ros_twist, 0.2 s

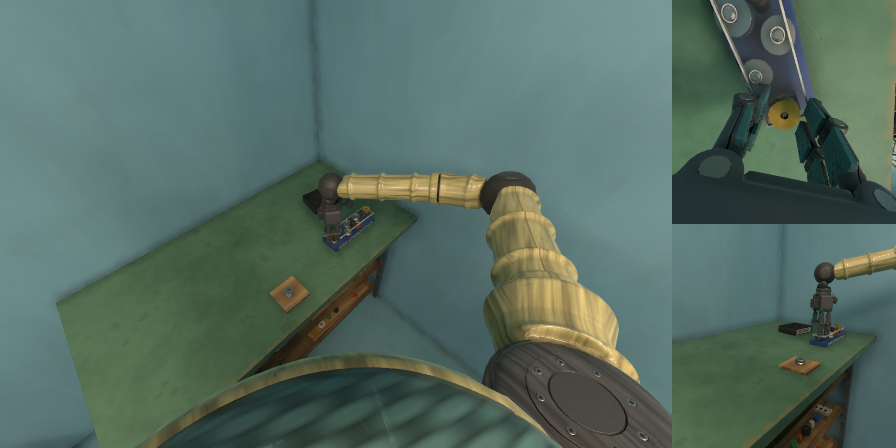R 756 -269 72, 0 0 -100, -98 21 0, 42. Base. Camera 124 -31 843, 63 -26 -73, -37 -93 0

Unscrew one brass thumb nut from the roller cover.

twist: {linear: {x: 0.001, y: -0.002, z: 0.002}, angular: {x: 0.00, y: 0.00, z: 0.02}}
gripper: {position: 0.020}
cmd_vel: {linear: {x: 0.000, y: 0.000}, angular: {z: 0.00}}
